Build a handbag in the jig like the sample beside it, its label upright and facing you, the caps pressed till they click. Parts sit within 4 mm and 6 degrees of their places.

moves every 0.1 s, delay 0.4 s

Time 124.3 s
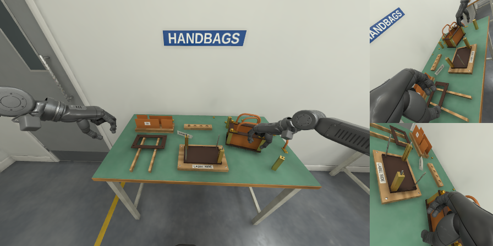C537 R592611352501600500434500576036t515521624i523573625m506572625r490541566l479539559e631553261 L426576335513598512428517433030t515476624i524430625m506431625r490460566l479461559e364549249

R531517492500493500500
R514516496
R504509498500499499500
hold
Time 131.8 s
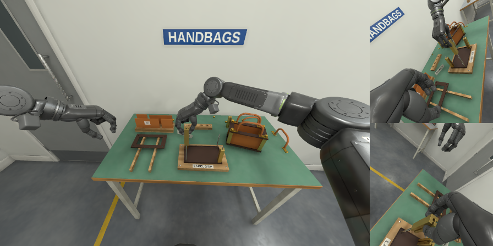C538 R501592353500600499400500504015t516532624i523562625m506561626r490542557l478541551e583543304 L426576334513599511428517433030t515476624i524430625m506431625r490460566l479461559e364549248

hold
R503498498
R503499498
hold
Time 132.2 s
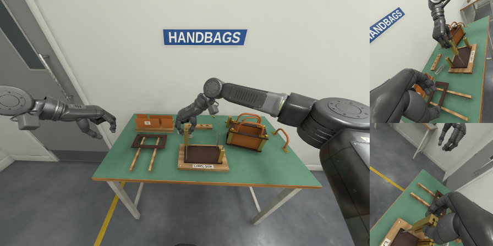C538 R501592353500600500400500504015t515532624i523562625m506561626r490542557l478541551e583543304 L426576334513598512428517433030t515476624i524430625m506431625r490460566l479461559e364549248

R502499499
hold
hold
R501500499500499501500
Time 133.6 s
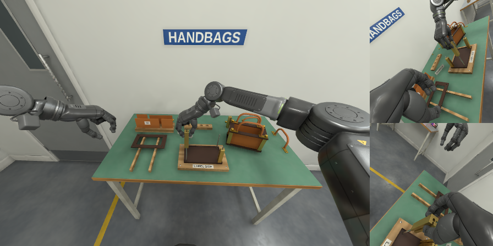C538 R501595353498600499400498501015t515532624i523562625m506561626r490542557l478541551e584546305 L426576334513598512428517433030t515476624i524430625m506431625r490460566l479461559e364549248

hold
R500498499
hold
hold
hold
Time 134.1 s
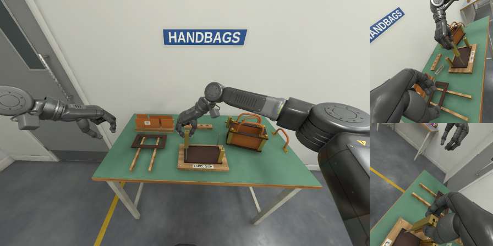C538 R501595353498600499400498501015t515531625i523561625m506561625r490543556l478542551e584546305 L426576334513598512428517433030t515476624i524430625m506431625r490460566l479461559e364549248

R501512499
R501526499
R501541498500501499500e500518501
R500544499e497518502
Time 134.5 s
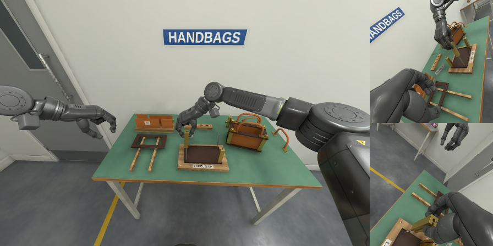C538 R501595353498600499400498502015t515531625i523561625m506561626r490543556l478542551e584546305 L426576334513598512428517433030t515476624i524430625m506431625r490460566l479461559e364549248

R500545499e496519502
R500543499501501500500
R501532499
R501522498t500510497i499495499m500495498
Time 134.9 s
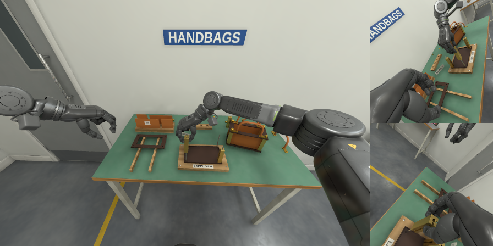C538 R501608353499600498400499502015t515531625i523561625m506561626r490543556l478542551e583552305 L426576334513598512428517433030t515476624i524430625m506431625r490460566l479461559e364549248

R501509499500500500500t500503499i500498499m500498499
Rt500499500i500501500m500501500
Rt500499500m500501500
R500499499t500499500i500502500m500502500
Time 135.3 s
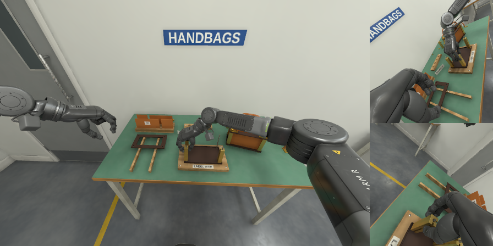C538 R501622353499600499400499503016t515531625i523562626m506561626r490543556l478542551e583559306 L426576334513598511428517433030t515476624i524430625m506431625r490460566l479461559e364549248

Rt500498500i500503500m500502500
R501499499t500494500i500506500m500505500r500499501l500499501
Rt500494500i500506500m500506500r500499502l500500503
Rr500498506l500499503
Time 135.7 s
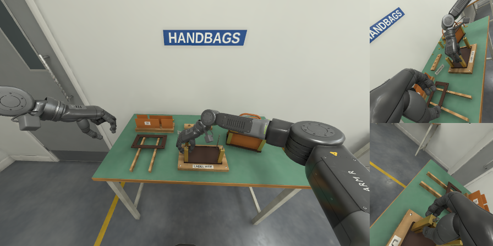C538 R501623353499600499400499503019t515529625i523563626m506563626r490543556l478542551e582560306 L426576334513598512428517433030t515476624i524430625m506431625r490460566l479461559e364549248

Rt500499500r500499504l501497504
Rr500497504l501498504
Rr500498503l500500503
Rt500501499r500499503l500501503
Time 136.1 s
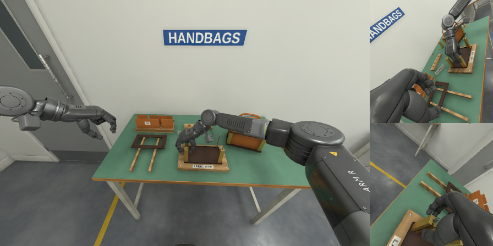C538 R501623353499600499400499503031t515523625i523569625m506568626r490542558l478541553e582560306 L426576334513598512428517433030t515476624i524430625m506431625r490460566l479461559e364549248

hold
hold
Rr500501501l501499501
hold
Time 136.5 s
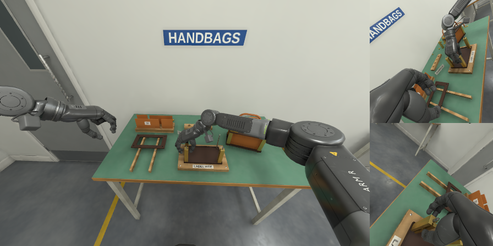C538 R501623353499600499400499503031t515524625i523570625m506570626r490539564l478540558e582560306 L426576334513598512428517433030t515476624i524430625m506431625r490460566l479461559e364549248

Rr500501501
R501492499
R501479499
R501464499
R501453499e502473499
R501452499
R501458499
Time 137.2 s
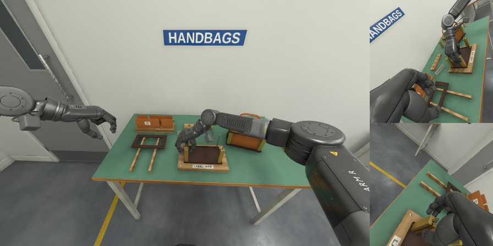C538 R501620353499600499400499503031t515524624i523570625m506570626r491540566l479539560e583558306 L426576334513598511428517433030t515476624i524430625m506431625r490460566l479461559e364549248

R501474499
R501486499
hold
hold
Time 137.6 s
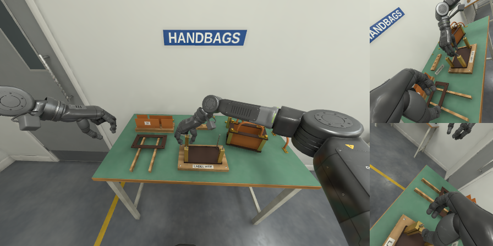C538 R501605353499600499400499503031t515524624i523570625m506570626r491540566l479539560e584551305 L426576334513598512428517433030t515476624i524430625m506431625r490460566l479461559e364549248

hold
B503498500
B513494500
B527487500
B541481500
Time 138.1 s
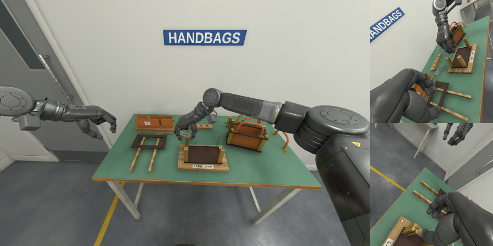C538 R501600353499600499400500503031t515524624i523570625m506570626r491540566l479539560e584548305 L426576334513598511428517433030t515476624i524430625m506431625r490460566l479461559e364549248

R504503507 B550476501
B555474501
B555474500
B551476500
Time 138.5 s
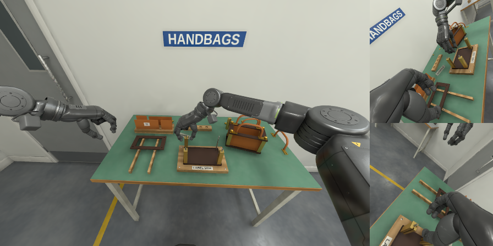C537 R501600353500600500400500503031t515524624i523570625m506570626r491540566l479539560e585548308 L426576335513598512428518433030t515476624i524430625m506431625r490460566l479461559e365549251

B542480500
B529486501
B515492500
hold
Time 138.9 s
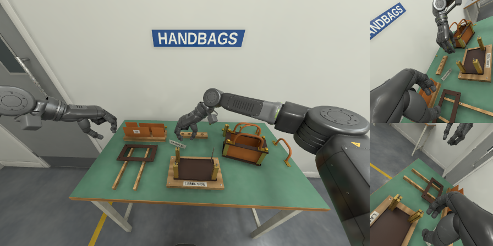C538 R501601352499600498400499503031t515524624i523570625m506570626r491540566l479539560e583548304 L426576334513599511428517433030t515476624i524430625m506431625r490460566l479461559e364549248

hold
hold
hold
hold
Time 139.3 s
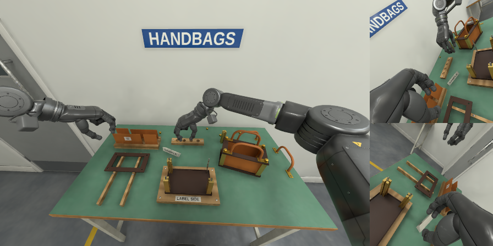C538 R500601351499600498400499503031t515524624i523570625m506570626r491540566l479539560e583547303 L425576333513599511428517433030t515476624i524430625m506431625r490460566l479461559e363549245

hold
hold
hold
hold
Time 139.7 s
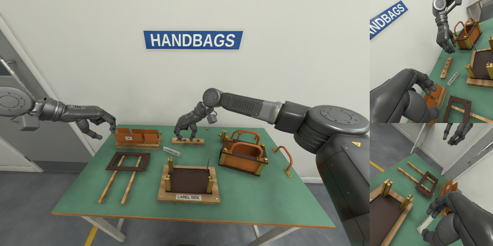C537 R501600353500600499400500503031t515524624i523570625m506570626r491540566l479539560e584548306 L426576335513598512428518433030t515476624i524430625m506431625r490460566l479461559e365549249

hold
R506500503500503500500t500499500i500501500m500501499
R512502507500507500500t500497500i500502500m500503499
R521504512500513500500
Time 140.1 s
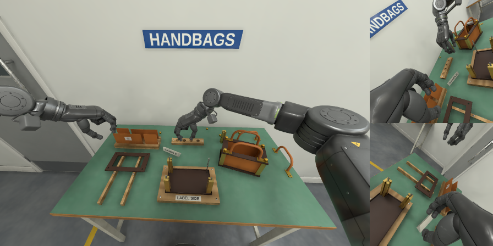C538 R500600352499600499400499503031t515524624i523570625m506570626r491540566l479539560e584548305 L426576334513598511428517433030t515476624i524430625m506431625r490460566l479461559e364549248

R526504515500517500500
R531505518500520500500
R532505519501520500500
R532506520501520500500e515494492
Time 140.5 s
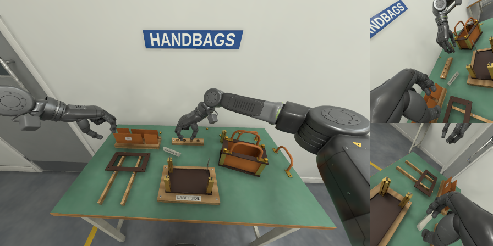C538 R503601354499600499400500509035t515522624i523571625m506572625r491540566l479539560e586548304 L426576334513598512428517433030t515476624i524430625m506431625r490460566l479461559e364549248

R531506520500520500500e512493493
R532506520500521500500
R532506520500521499500
R532504520501521499500
